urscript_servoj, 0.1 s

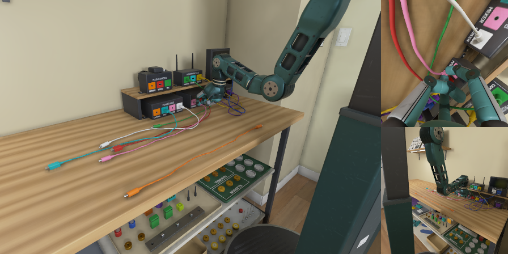R joints -14 14 96 1 -105 -1, 550 121 37, 68 19 -71, 69 18 70, 20, tips 0 29 105, 10 6 150, -12 7 151. Torso joints 723. Base. Camera -311 623 370, 81 -41 -42, -45 -89 1
servoj([-0.2431, 0.2407, 1.6769, 0.0100, -1.8347, -0.0192])
rq_move(221)
set_thumb([0.000, 0.029, 0.105])
set_index([0.010, 0.006, 0.150])
set_middle([-0.012, 0.007, 0.151])
set_torso([0.723])
set_base([0.000, 0.000, 0.0000])

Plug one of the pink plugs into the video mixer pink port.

servoj([-0.2473, 0.2474, 1.6711, 0.0060, -1.8379, -0.0117])
rq_move(247)
set_thumb([0.000, 0.029, 0.106])
set_index([-0.008, -0.004, 0.138])
set_middle([0.007, -0.004, 0.139])
